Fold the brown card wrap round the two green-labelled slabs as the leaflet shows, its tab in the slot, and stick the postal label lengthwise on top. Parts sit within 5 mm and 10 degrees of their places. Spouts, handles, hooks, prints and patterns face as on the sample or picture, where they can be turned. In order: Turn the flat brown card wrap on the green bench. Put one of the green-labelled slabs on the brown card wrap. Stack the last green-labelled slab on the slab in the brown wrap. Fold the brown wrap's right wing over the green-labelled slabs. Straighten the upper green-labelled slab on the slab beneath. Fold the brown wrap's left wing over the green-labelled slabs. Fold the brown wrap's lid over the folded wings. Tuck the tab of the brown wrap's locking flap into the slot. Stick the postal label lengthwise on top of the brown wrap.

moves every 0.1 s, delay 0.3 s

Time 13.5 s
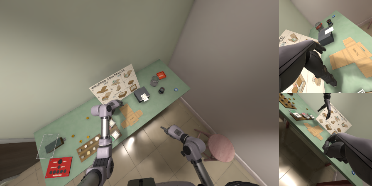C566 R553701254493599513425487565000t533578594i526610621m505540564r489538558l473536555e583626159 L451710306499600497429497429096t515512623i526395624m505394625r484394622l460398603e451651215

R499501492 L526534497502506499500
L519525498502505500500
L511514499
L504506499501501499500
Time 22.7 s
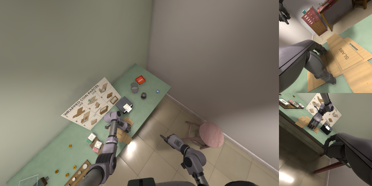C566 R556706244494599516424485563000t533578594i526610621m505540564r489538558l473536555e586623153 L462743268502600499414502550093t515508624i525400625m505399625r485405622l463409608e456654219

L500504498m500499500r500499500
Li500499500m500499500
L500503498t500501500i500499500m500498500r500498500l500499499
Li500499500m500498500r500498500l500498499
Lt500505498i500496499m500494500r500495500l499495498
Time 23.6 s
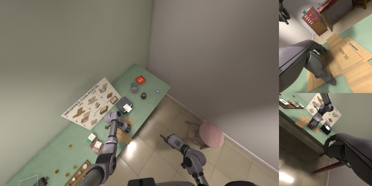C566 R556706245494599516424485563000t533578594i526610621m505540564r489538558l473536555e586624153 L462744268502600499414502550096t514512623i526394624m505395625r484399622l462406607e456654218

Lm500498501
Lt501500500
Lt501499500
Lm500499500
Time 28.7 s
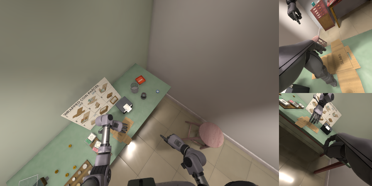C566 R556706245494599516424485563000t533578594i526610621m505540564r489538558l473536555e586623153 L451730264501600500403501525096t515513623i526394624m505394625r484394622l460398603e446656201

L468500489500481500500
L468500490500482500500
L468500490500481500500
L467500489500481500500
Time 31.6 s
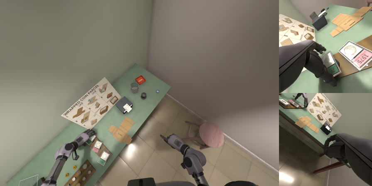C566 R556706245494599516424485563000t533578594i526610621m505540564r489538558l473536555e586624153 L390737245500600500447500415096t515513623i526394624m505394625r484394622l460398603e398633172

hold
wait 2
Lt500496501i500504501m500504500r500504500l501502501
Lt500492501i499507501m500507500r501507500l501505503
Lt500489501i499509501m500510500r501509500l502507503
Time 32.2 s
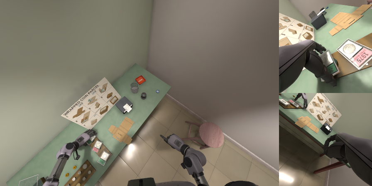C566 R556706244494599516424485563000t533578594i526610621m505540564r489538558l473536555e586623153 L390739245500600500447500415096t515513623i526394624m505394625r484394622l460398603e399634173

Lt500488501i499509500m500510500r501510500l501506503
Lt500499501i500501500m500500501r501506500l501504502
Lt500494502i500503501m500500501r500501500
Lt500487503i500505502m500501500r500501500
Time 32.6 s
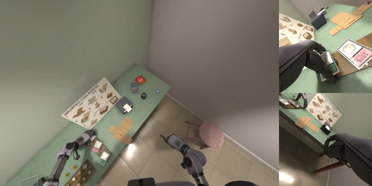C566 R556706244494599516424485563000t533578594i526610621m505540564r489538558l473536555e586623153 L390739245500600500447500415089t515506624i525402625m505402625r485402622l462405607e399634173

Lt500482503i499508502m500504500r500503500
Lt500484503
Li499509501m500505500
Lr500505501
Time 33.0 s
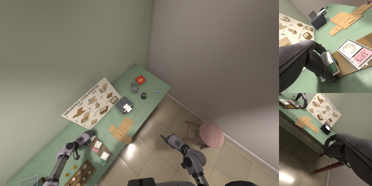C566 R556706244494599516424485563000t533578594i526610621m505540564r489538558l473536555e586623153 L390739245500600500447500415088t515505625i525402626m505402626r485402621l462407608e399634173

Lm500504500
L500497500500501500500
L501492500500502500500
L504487500500505500500
L508483501500509500500
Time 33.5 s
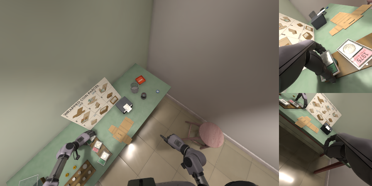C566 R556706244494599516424485563000t533578594i526610621m505540564r489538558l473536555e586624153 L390738245500600500446500416087t515505625i525403626m505402626r485403622l462407608e398633173

L514483502500514500500
L519487503500517500500
L525494503500518500500
L529498504500519500500
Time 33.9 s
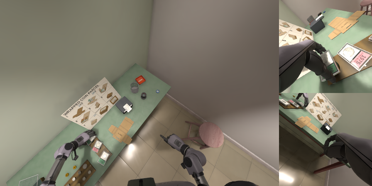C566 R556706244494599516424485563000t533578594i526610621m505540564r489538558l473536555e586623153 L393732245500600500436500424087t515505625i525403626m505402626r485403622l462407608e395630171

L530500504500519499500
L530500505500519499500
L531501505500520500500
L531501505500520500500
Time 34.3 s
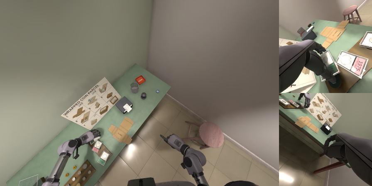C566 R556706244494599516424485563000t533578594i526610621m505540564r489538558l473536555e586624153 L405730247500600500417500444087t515505625i525403626m505402626r485403622l462407608e400635172

L530501504499519500500
L530500504499519500500
L531500504500519500500
L531501504500519500500
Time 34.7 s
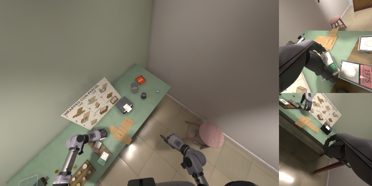C566 R556706244494599516424485563000t533578594i526610621m505540564r489538558l473536555e585624153 L417731248500600500405500470087t515505625i525403626m505402626r485403622l462407608e410643177

L530501504500519500500
L530501505500519500500
L530501504499518500500
L530501504499519500500
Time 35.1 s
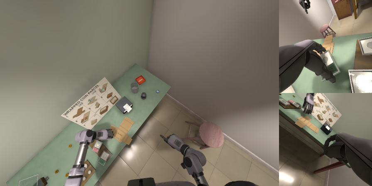C566 R556706244494599516424486563000t533578594i526610621m505540564r489538558l473536555e585624153 L431731250500600501400500499087t515505625i525403626m505402626r485403622l462407608e424650182

L529503504500519500500
L527508504500519500500
L524512503500518500500
L521514503500516500500
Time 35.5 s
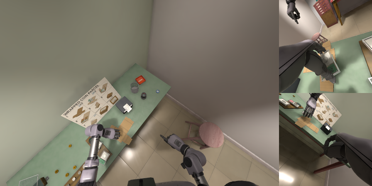C566 R556706245494599516424486563000t533578594i526610621m505540564r489538558l473536555e585624153 L443732252500600500404500527087t515505625i525403626m505402626r485403622l462407608e440655190

L516513502499513500500
L510509502499509500500
L505505501500505500500
hold
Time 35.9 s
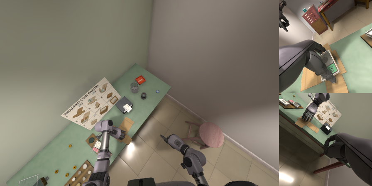C566 R556706244494599516424486563000t533578594i526610621m505540564r489538558l473536555e585624153 L452737253500600500413500549087t515505625i525403626m505402626r485403622l462407608e451656199

hold
L500500500500500500500
hold
L500501500
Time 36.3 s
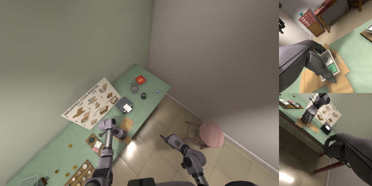C566 R556706244494599516424485563000t533578594i526610621m505540564r489538558l473536555e586623153 L454739253500600500415500553087t515505625i525403626m505402626r485403622l462407608e453656201

L500504500
L500507500
L499509500
L499508500
L500504501
L500502501
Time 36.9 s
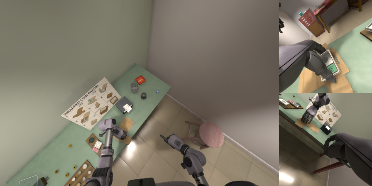C566 R556706244494599516424485563000t533578594i526610621m505540564r489538558l473536555e586624153 L454741253500600500415500553087t515505625i525403626m505402626r485403622l462407608e453656202

hold
Lt500486502r500504500
hold
hold
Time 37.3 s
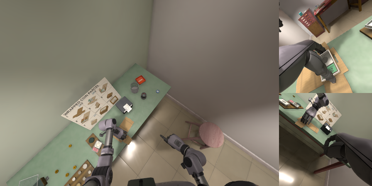C566 R556706244494599516424485563000t533578594i526610621m505540564r489538558l473536555e586624153 L453743253501600500415501553087t515505625i525403626m505402625r485403622l462407608e452656203

L500500500500500500500
hold
hold
hold
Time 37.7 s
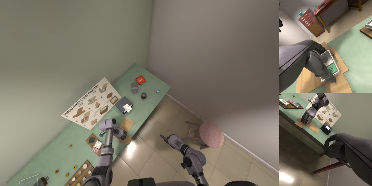C566 R556706244494599516424485563000t533578594i526610621m505540564r489538558l473536555e586624153 L453743254501600500415501553087t515505625i525403626m505403626r485403621l462407608e452656203

Lt500491502i500504501m500502501r500503500
L500501500t500499500i500501500m500501500r500501500
L500501500500500501500t500501500i500499500m500499500r500499500
Ll500499500
Li500499500m500498500r500499500l500498499
Lt501500500i500499500m500498500r500498500
Lt500503499i500496500m500494500r500496500l499495498
Lt500505499i501494499m500490500r499493500l499493497
Lm500489500l498493497
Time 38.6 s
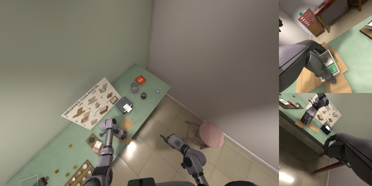C566 R556706244494599516424485563000t533578594i526610621m505540564r489538558l473536555e586624153 L453743254500600500415500553090t515507625i525402626m505402625r485402621l462408608e452656203

L501501499i500498499m500491499r500496500l499494497
hold
Li500498499
Li500496499m500498500
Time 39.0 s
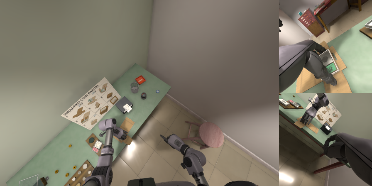C566 R556706244494599516424485563000t533578594i526610621m505540564r489538558l473536555e586624153 L453743254500600500415500553096t515511623i526396625m505393626r484395621l461401605e452656203

Lm500499500
Li500495498
Li500498499m500501500
hold
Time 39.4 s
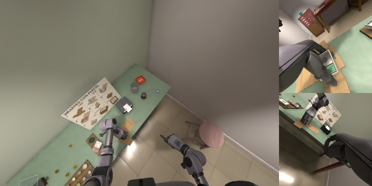C566 R556706244494599516424485563000t533578594i526610621m505540564r489538558l473536555e586623153 L453743253500600500415500553096t515512623i526396625m505390625r484394621l460398603e452656203

Lm500502500
Lm500502500
Lm500503500
hold
Li501495498
Lm500503501
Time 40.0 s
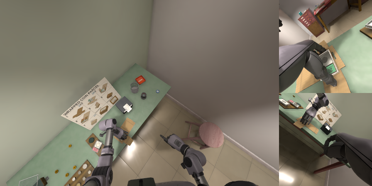C566 R556706244494599516424485563000t533578594i526610621m505540564r489538558l473536555e586623153 L454743253500600500415500553096t515512623i526397625m505391625r484394621l460398603e453656203

Li501494498
Li501494498
Li500497499m500503501
Li500501500
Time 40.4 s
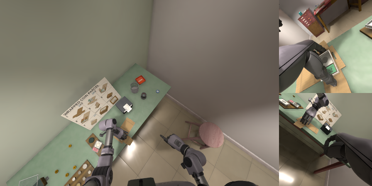C566 R556706244494599516424485563000t533578594i526610621m505540564r489538558l473536555e586623153 L454743253500600500415500553096t515512623i526396625m505392625r484394621l460398603e453656203

Li500502501m500503501
hold
Lm500504500
hold
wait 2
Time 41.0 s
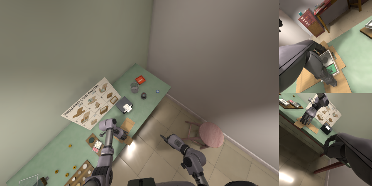C566 R556706244494599516424485563000t533578594i526610621m505540564r489538558l473536555e586624153 L454743253500600500415500553096t515512623i526394624m505393625r484394621l460398603e452656203

hold
Lm500501501
hold
hold
L500501500
hold
Lm500501500
Lm500500501
Lm500499500
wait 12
Lm500499500
L501500500
L500497499
L500492499500498500500
L499487498500494500500
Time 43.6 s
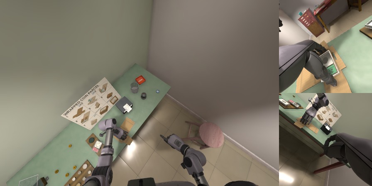C566 R556706244494599516424485563000t533578594i526610621m505540564r489538558l473536555e586624153 L453743254500600500415500553096t515512623i526394624m505394625r484394621l460398603e452656203

L497483496500490500500
L496481493500486500500
L494481491500483500500
L493484489500481500500
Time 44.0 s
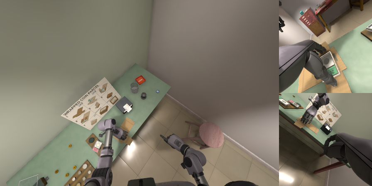C566 R556706245494599516424485563000t533578594i526610621m505540564r489538558l473536555e586624153 L453739253500600500412500548096t515512623i526394624m505393625r484394621l460398603e451656198

L491489486500481500500
L490494483500481500500
L489498481500481500500
L488500479500481499500
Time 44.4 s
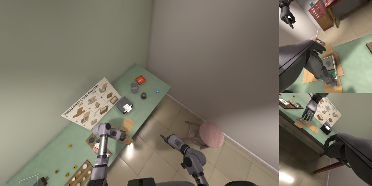C566 R556706244494599516424485563000t533578594i526610621m505540564r489538558l473536555e586624153 L451731249500600500403500524096t515512623i526394624m505393625r484394621l460398603e445654185

L487500480501481499500
L487499480501481500500
L488499479500480500500
L488500480500481500500
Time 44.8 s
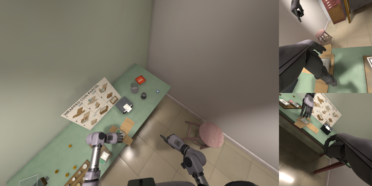C566 R556706244494599516424485563000t533578594i526610621m505540564r489538558l473536555e586623153 L446730241500600500400500496096t515512623i526394624m505393625r484394621l460398603e436649171

L487500480500481500500
L487500480500481500500
L488499479501481500500
L488499480501481500500
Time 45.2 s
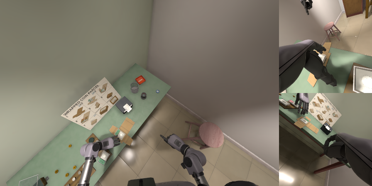C566 R556706244494599516424485563000t533578594i526610621m505540564r489538558l473536555e586624153 L440730232500600500405500468096t515512623i526394624m505393625r484394621l460398603e428640158

L488500479500481500500
L488500480500481500500
L488500480500482501500
L487499480500481501500
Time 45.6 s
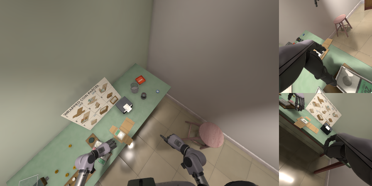C566 R556706244494599516424485563000t533578594i526610621m505540564r489538558l473536555e586624153 L435729223500600500419500442096t515512623i526394624m505393625r484394621l460398603e423631148

L488499480500481500500
L489500480500482500500
L490500483500485501500
L493500488500489501500
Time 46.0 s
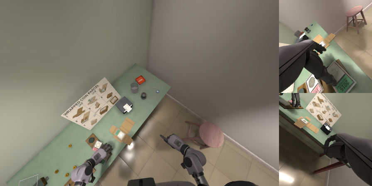C566 R556706244494599516424485563000t533578594i526610621m505540564r489538558l473536555e586623153 L430729215500600500438500421096t515512623i526394624m505393625r484394621l460398603e421622140

L496500494500493500500
L498500497
hold
hold
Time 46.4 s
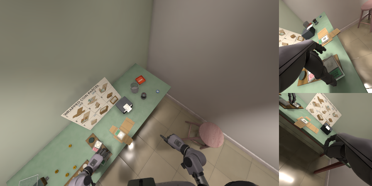C566 R556706244494599516424485563000t533578594i526610621m505540564r489538558l473536555e586624153 L426729209500600500455500411096t515512623i526394624m505393625r484394621l460398603e422618137

hold
L500506500
L499512500
L499518500
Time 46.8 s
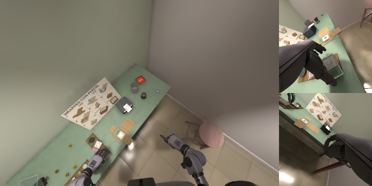C566 R556706244494599516424485563000t533578594i526610621m505540564r489538558l473536555e586623153 L426729208500600500456500410096t515512623i526394624m505393625r484394621l460398603e422618137

L500520500
L500516500
L500510500
L499505500
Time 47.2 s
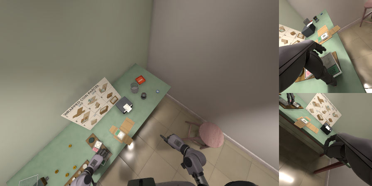C566 R556706244494599516424485563000t533578594i526610621m505540564r489538558l473536555e586624153 L426736208500600500456500410096t515512623i526394624m505393625r484394621l460398603e423623140

L500502500
hold
hold
Lt500492501i500503501m500504500r500504500l501502501
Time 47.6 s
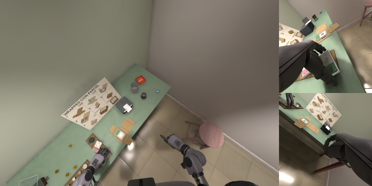C566 R556706244494599516424485563000t533578594i526610621m505540564r489538558l473536555e586624153 L426739208500600500456500410096t515512623i526394624m505393625r484394621l460398603e424625141

Lt500488501i499507501m500507500r501508500l501505503
Lt499487501i499509501m500510500r501510500l502507503
Lt499494500i499510500m500511500r501510500l501506503
Lt500497500i500500501m500499500r500501500l501504502
Lt500489501i500502501m500499500r500502501
Lt500482501i500507501m500501500r500503501
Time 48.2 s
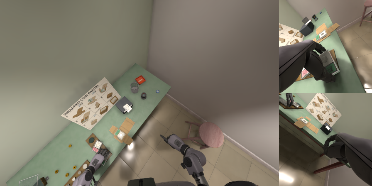C566 R556706244494599516424485563000t533578594i526610621m505540564r489538558l473536555e586624153 L426739208500600500456500410087t515503624i525401625m505401625r485402621l462404606e424625141

Lt500478501i499512501m500505500r500504501
hold
Lt501480501i499510502
hold
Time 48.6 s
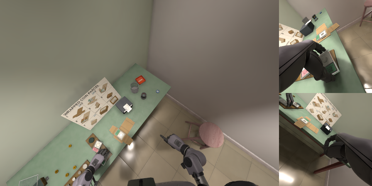C566 R556706244494599516424485563000t533578594i526610621m505540564r489538558l473536555e586623153 L426739208500600500456500410086t515501624i525401625m505400625r485401621l462407608e424625141

hold
L500497500
L500493501500502500500
L501488502500505500500
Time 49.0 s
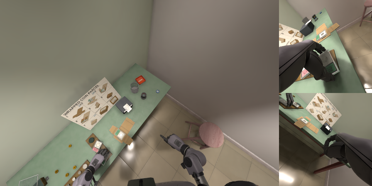C566 R556706244494599516424485563000t533578594i526610621m505540564r489538558l473536555e586623153 L426739208500600500456500410085t515501624i525401625m505400625r485401621l462407608e424625141

L503483504500509500500
L505483507500514500500
L508487511501517500500
L510492515501519500500
